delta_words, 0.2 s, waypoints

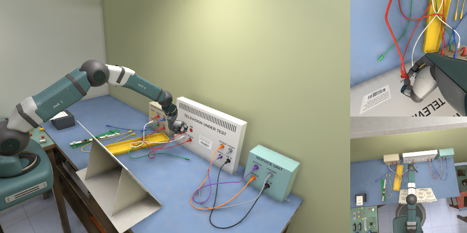R 85 583 1035, 84 55 1, -48 73 49, 1, tips 18 35 106, 19 56 108, 7 45 63. Base. Camera 720, 2 43 90, 100 -5 0

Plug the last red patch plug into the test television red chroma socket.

R right 13 down 8 away 13 tipright 1 close 1t501508496i502492495m500500501
